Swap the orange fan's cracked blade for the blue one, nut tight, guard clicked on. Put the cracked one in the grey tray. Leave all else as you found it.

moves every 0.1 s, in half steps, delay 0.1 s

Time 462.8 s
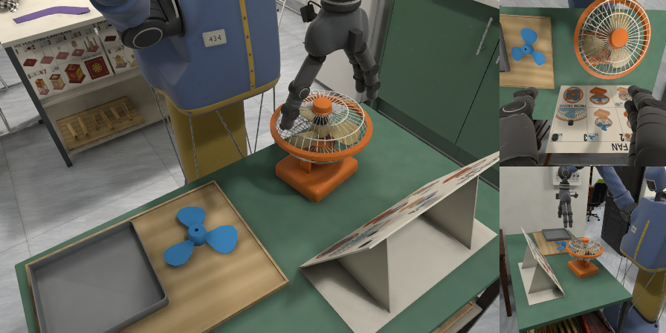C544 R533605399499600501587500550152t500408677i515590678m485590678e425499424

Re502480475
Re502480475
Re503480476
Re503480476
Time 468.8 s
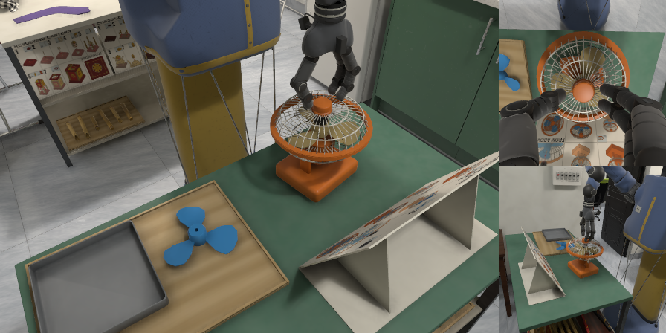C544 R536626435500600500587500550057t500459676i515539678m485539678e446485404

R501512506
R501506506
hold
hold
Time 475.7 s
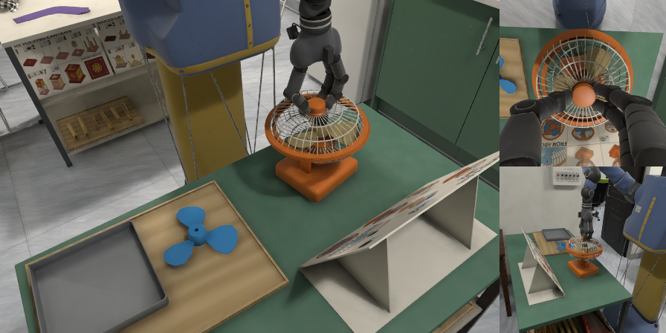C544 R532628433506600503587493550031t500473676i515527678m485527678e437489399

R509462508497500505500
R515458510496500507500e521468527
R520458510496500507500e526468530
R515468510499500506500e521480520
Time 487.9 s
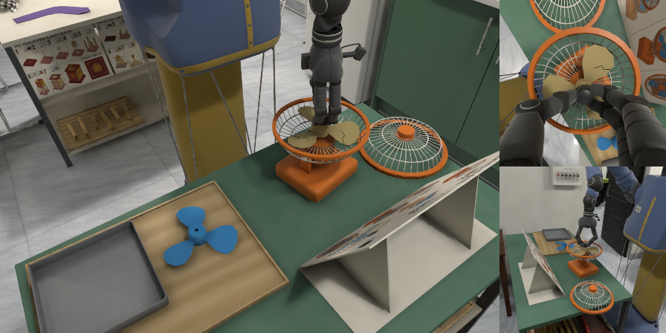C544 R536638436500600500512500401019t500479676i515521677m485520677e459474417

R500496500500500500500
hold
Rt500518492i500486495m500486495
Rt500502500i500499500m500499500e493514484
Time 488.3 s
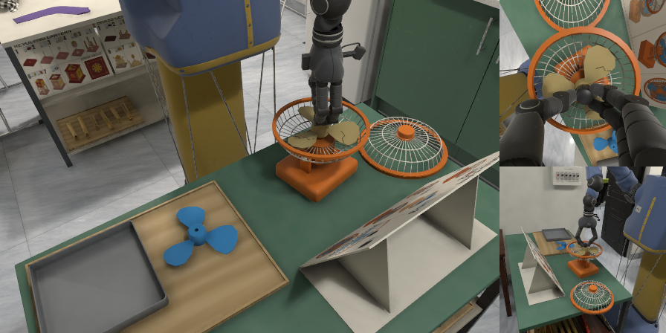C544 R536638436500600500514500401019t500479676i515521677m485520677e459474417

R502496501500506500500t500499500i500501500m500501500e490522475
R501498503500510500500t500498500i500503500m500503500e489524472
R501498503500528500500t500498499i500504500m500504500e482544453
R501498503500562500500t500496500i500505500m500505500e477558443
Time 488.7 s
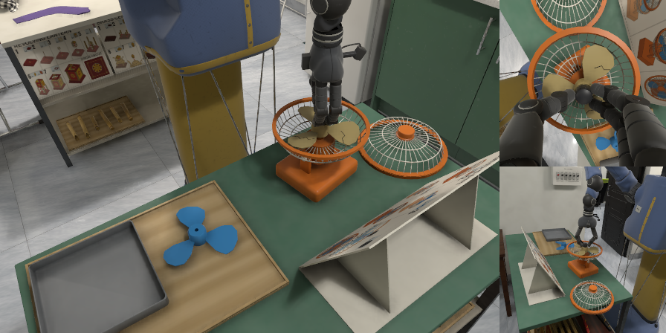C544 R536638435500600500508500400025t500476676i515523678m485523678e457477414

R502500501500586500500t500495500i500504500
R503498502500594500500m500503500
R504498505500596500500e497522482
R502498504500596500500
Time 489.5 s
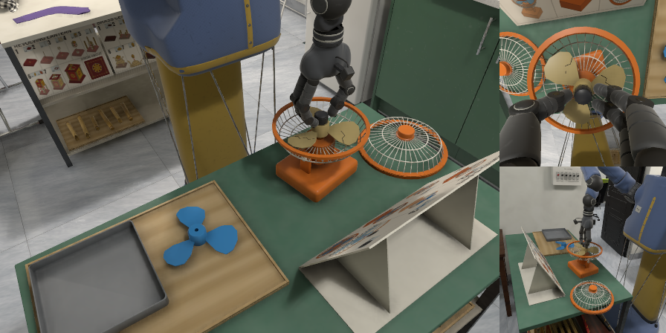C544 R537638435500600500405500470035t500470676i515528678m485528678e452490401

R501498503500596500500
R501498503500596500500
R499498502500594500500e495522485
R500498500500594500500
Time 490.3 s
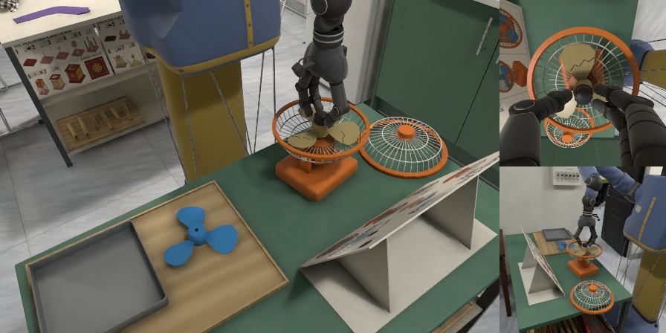C544 R537638435500600501466499594035t500470676i515528678m485528678e450499395

R498498503500594500500
R498498503500594500500e494520487
R498498503500596500500
R500498504500596500500e496518488
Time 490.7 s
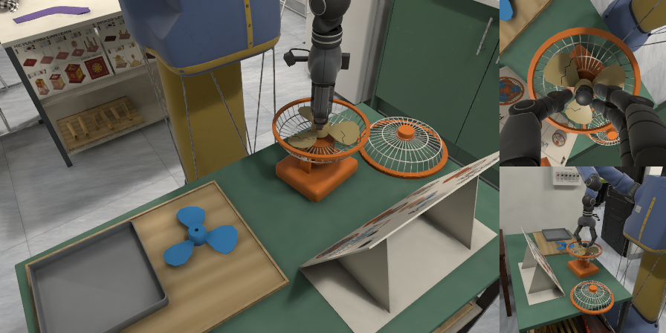C544 R536638434500600500527500596035t500470676i515528678m485528678e449502393

R500498504502596501500
R501498503502596501500e496520488
R501498503500594500500
R500496504500594500500e495518490
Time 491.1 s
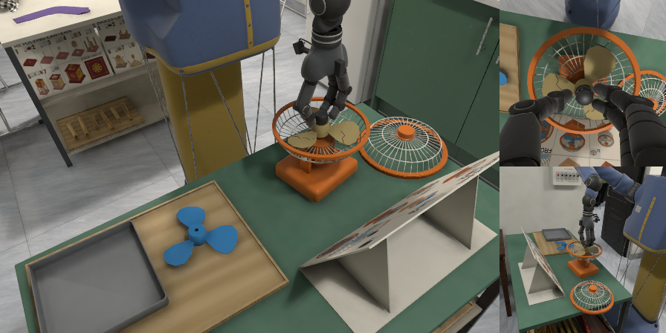C544 R536638435500600500588500547035t500470676i515528678m485528678e448507390

R499498506500596500500
R501500506500592500500e496516491
R502498504500562500500
R502496504500526500500
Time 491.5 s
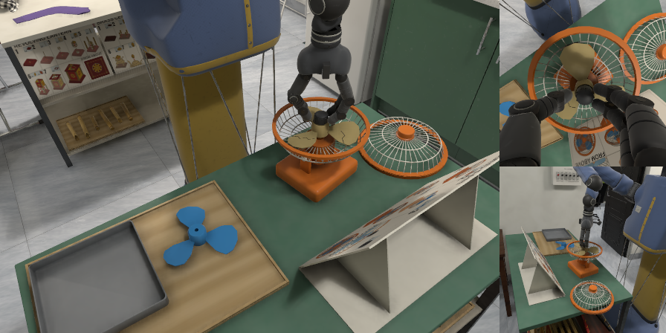C544 R536638435500600500599500487035t500470676i515528678m485528678e448509389

hold
hold
R501498503500498500500t500501500i500498500m500498500
Rt500504500i500496500m500496500
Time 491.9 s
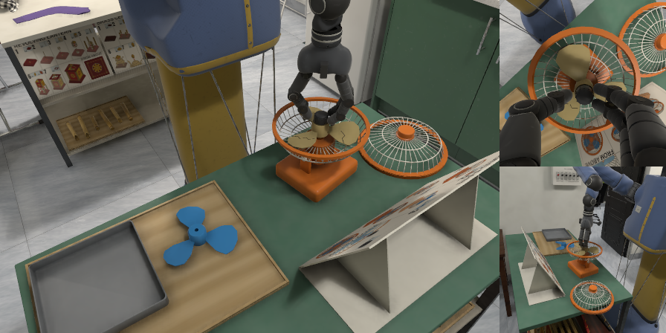C544 R536638435500600500599500485035t500470676i515528678m485528678e448510388

R501498503500498500500m500496500
Rt500504500i500496500m500496500
R501498503500496500500t500504500i500496500m500496500
R501498503500486500500t500504500i500496500m500495500
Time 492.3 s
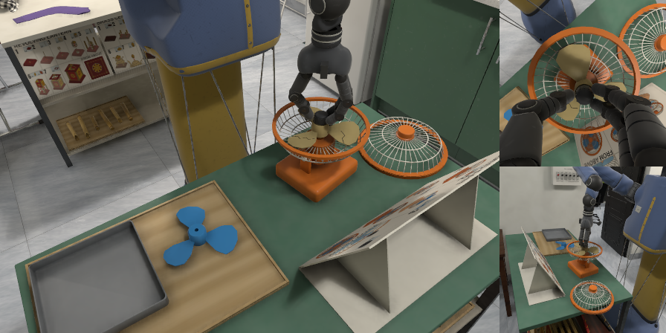C544 R536638435500600500599500486027t500475676i515524678m485524678e448510388

R501498503500456500500t500504500i500501500m500501500
R501498503498424499500t500504499i500496499m500496499e499488506
R501498503497408501500t500517493i500486495m500486495
R502498504497404501500t500528486i500476490m500475490
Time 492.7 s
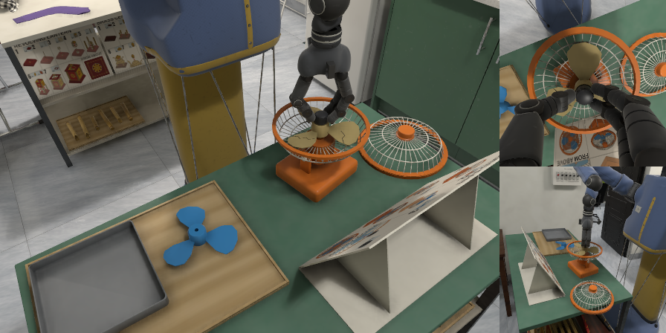C544 R536638435500600500597500526023t500477676i515523678m485523678e448508389

R502498501500404500500t500532483i500475489m500473488e499488506
R502496501500404500500i500476490m500473488
R502496504500402500500e501482510
R502498504500402500500
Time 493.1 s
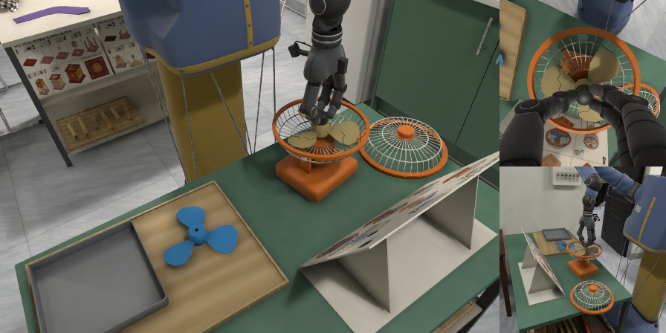C544 R536638434500600500548500588019t500479675i515520677m485521678e449503392

R502498504498404499500
R501496506498406499500e503486511
R501496506499404502500
R503498507499404502500
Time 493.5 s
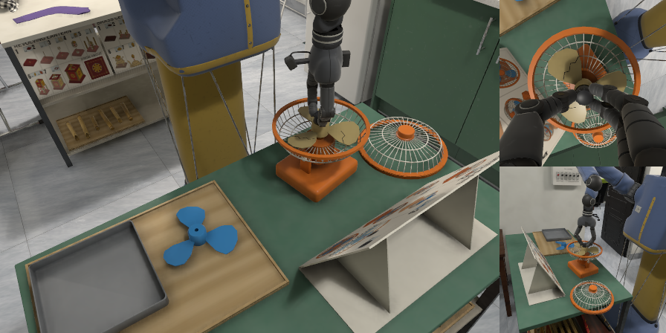C544 R536638434500600500478500598019t500479675i515519677m485521677e450500394

R501498506500404500500e504484509
R500496507500404500500
R500496507498404499500
R500498507500404500500e503486511
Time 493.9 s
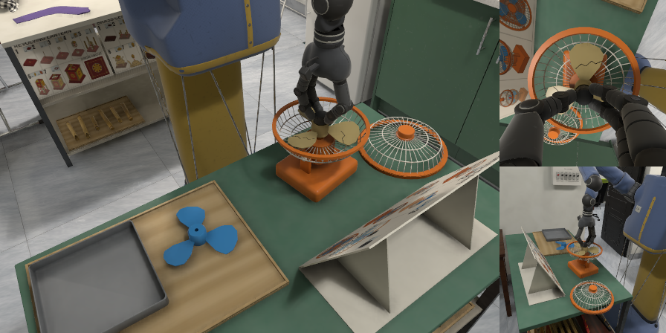C544 R537638434500600500419500559019t500479675i515519677m485521677e451496397

R500498507499404502500
R499496509499404502500
R497498508500404500500e500484512
R497498508500404500500e501482513
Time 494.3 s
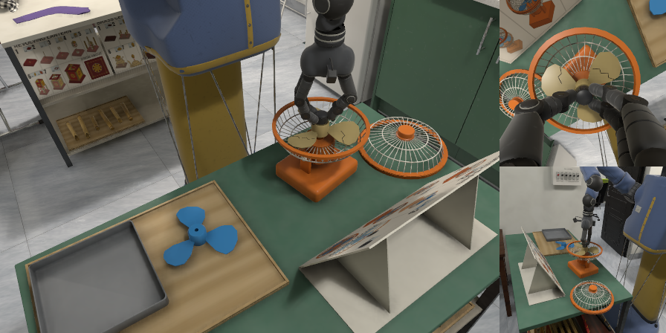C544 R537638435500600500400500491019t500479675i515519677m485521677e452492400

R497496508500404500500e504484512
R496498507500404500500e503486511
R497498505500404500500e503486514
R497496505499404502500
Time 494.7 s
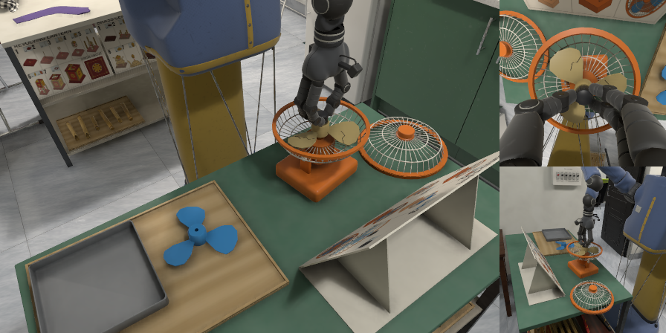C544 R537638435500600500431500428019t500479675i515520677m485521677e453487404

R497496505497404501500
R495498504498404499500e503484514
R495498504500404500500
R496496502499422502500
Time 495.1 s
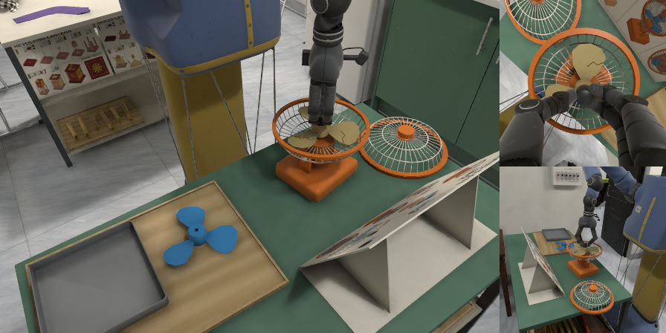C544 R537638436501600500487500401019t500479675i515520677m485521677e454484406

R498498503499460502500
R498498503
hold
hold
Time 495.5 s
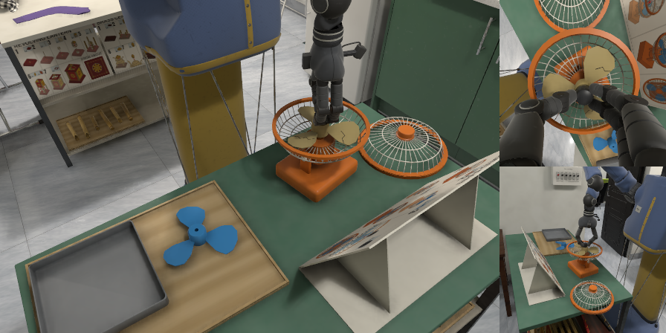C544 R537638436500600500514500401019t500479675i515520677m485521677e455482408

Rt500518493i500487496m500485495
R499498502500504500500t500502500i500499500m500498500
R499498502500508500500t500499500i500501500m500501500
R499498502500518500500t500498500i500502500m500502500
R499498502500550500500t500497499i500503499m500503499e498510492
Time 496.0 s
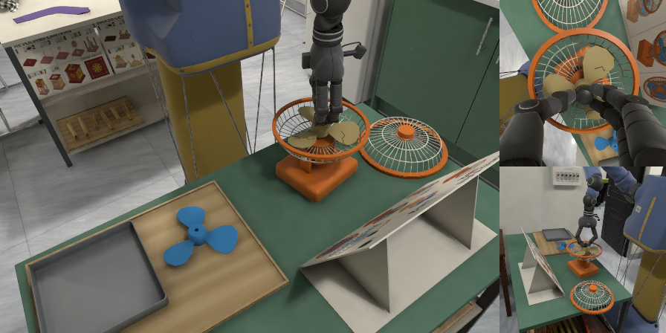C544 R536638436500600500510500401023t500477676i515521677m485523678e455483408

R501498503500580500500t500497499i500503499m500503499
R502498504500594500500i500503500m500503500
R502500501502596501500t500499500e496524481
R502498501502596501500i500502501m500502501
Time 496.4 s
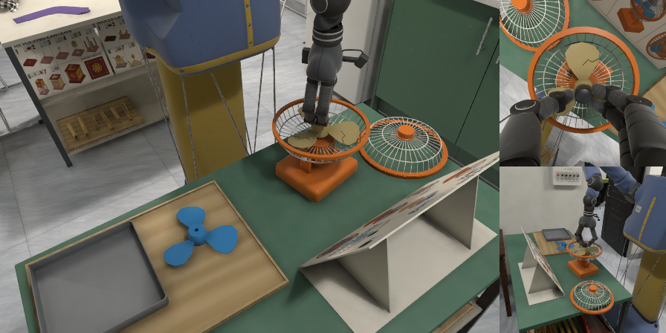C544 R537638435500600500454500411029t500474675i515525677m485526677e454486405

R501498503500596500500t500498501i500502500
R502498504500596500500i500502500e495520482
R502498501500596500500m500501500
R502498501500594500500t500499501i500501501
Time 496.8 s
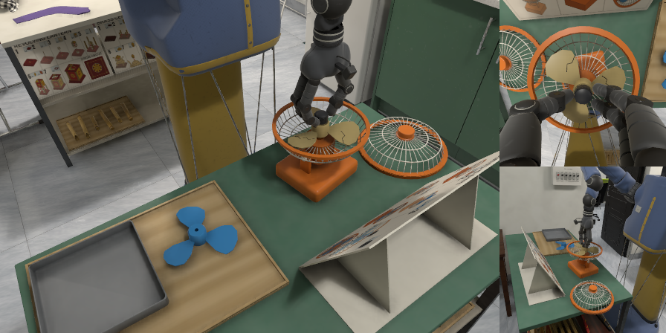C544 R537638435500600500407500464032t500472676i515527677m485527678e452490402

R502498501500594500500t500499501i500501501m500501500e493522484
R500498500500594500500
R499498502500596500500t500499500e493520484
R499498502500596500500
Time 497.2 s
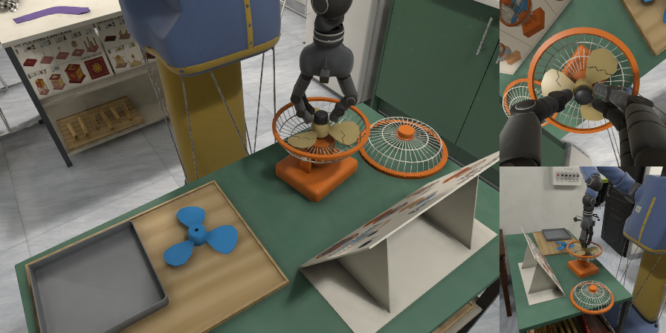C544 R537638435500600500406500533034t500471677i515528678m485528678e451494398

R501498503500596500500e495520485
R501498503500596500500
R501498503500596500500e492520486
R499498502502596501500
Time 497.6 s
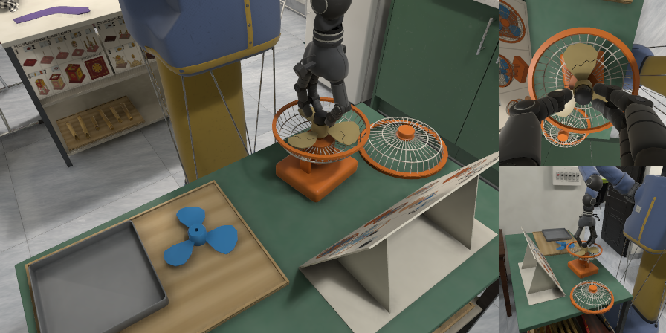C544 R537638435500600500451500587035t500470677i515528678m485528678e450498395

R499498502502596501500e492520486
R499498502500594500500
R498498503500594500500e494520487
R500498504500596500500
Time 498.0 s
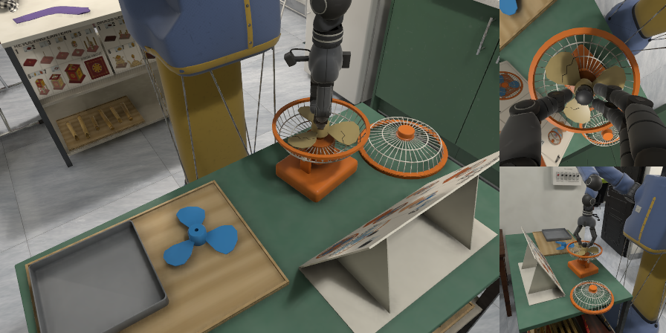C544 R536638434500600500520500598035t500470677i515528678m485528678e449502393

R500498504500596500500e494520487
R500500504500596500500
R500498504500596500500e493518489
R501498503500596500500
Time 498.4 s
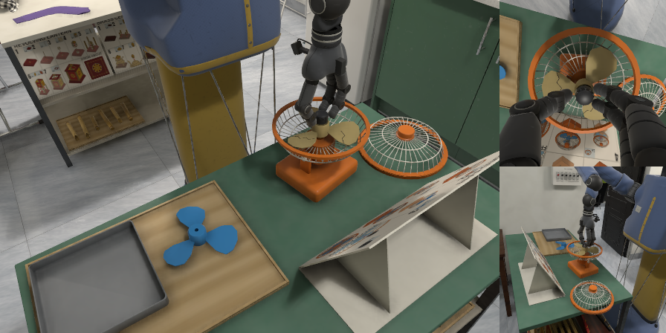C544 R536638435500600500580500560035t500470677i515528678m485528678e448506390

R501496503500594500500e493518489
R500498504503594499500e492516490
R500498504501578498500
R501498503500540500500
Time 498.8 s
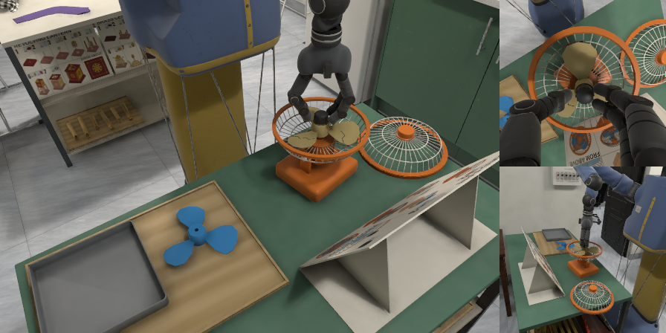C544 R536638435500600500599500489035t500470677i515528678m485528678e447509388

hold
R502498504500500500500
hold
hold
Rt500505500i500495500m500495500
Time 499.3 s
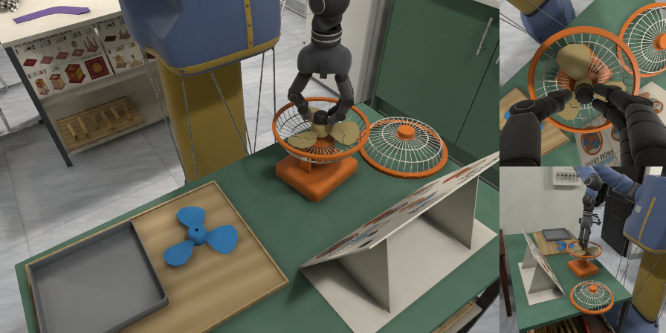C544 R536638435500600500599500485035t500470677i515528678m485528678e447510388

R501498506500498500500
Rt500505500i500494500m500495500
Rt500505500i500494500m500495500
R501498503499496502500t500505500i500494500m500499500
R501498503499488502500t500501500i500499500m500499500
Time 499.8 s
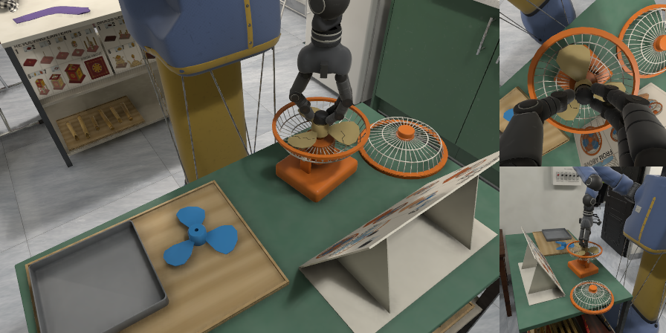C544 R536638435500600500599500486025t500476677i515523679m485523678e447510388

R501498503500456500500t500512495i500489496m500490496
R501498503498422499500t500524489i500480492m500480492e495490504
R501498503498406499500t500527487i500478490m500478491
R501496503499404502500t500529486i500476490m500476491e500484507
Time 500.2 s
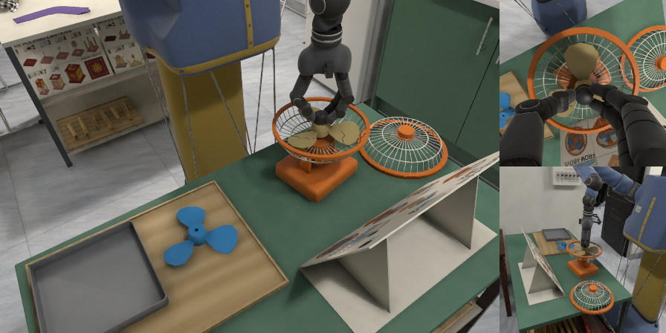C544 R536638435500600500598500517021t500478676i515521678m485522678e448508389

R502496501499404502500t500532483i500474488m500474489
R502496504500404500500e500484507
R502496504500404500500
R502496504498404499500i500475489e501484510
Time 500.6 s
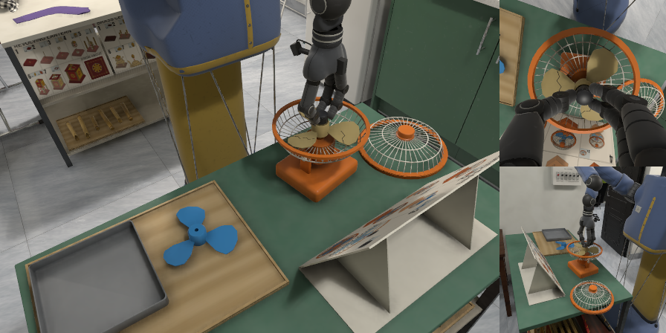C544 R536638435500600500563500578019t500479676i515520678m485521677e448505391

R501496506498404499500
R503496507500404500500e504486509
R503496507499404502500
R503496507499404502500e505484510
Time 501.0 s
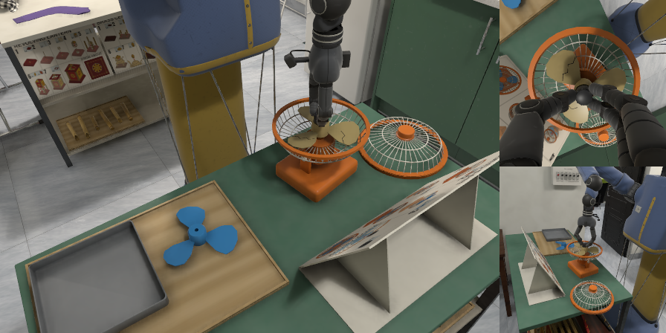C544 R536638434500600500496500600019t500479676i515520677m485521677e449501393

R502496508500404500500
R502496508500404500500e501484510
R500496507498404499500
R502496508498404499500e504482512
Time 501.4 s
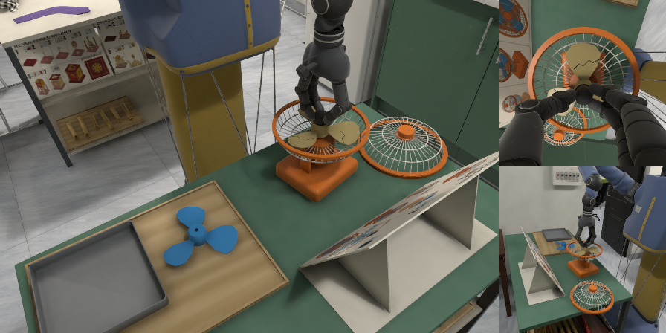C544 R537638434500600500431500573019t500479676i515519677m485520677e451497396

R499496509500404500500
R499496509499404502500
R500496507499404502500e506484513
R500496507500404500500
